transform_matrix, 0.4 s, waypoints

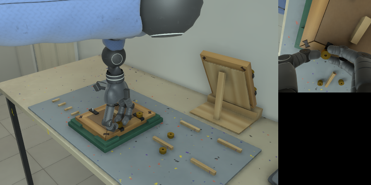R 675 -242 62, 1 0 -100, 94 34 1, 17, tips 0 -21 158, 15 16 159, -15 20 161. Base. Camera 154 -921 614, 61 66 -44, 73 -68 -1
matrix: -0.341 0.940 0.007 0.675 0.940 0.341 -0.003 -0.242 -0.006 0.006 -1.000 0.062; gripper: 0.017; thumb: 0.000 -0.021 0.158; index: 0.015 0.016 0.159; middle: -0.015 0.020 0.161
base: 0.000 0.000 0.000

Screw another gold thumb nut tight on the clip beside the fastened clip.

matrix: -0.601 0.799 0.008 0.710 0.799 0.601 0.000 -0.274 -0.005 0.006 -1.000 0.075; gripper: 0.028; thumb: 0.000 -0.026 0.158; index: 0.015 0.025 0.160; middle: -0.015 0.024 0.160
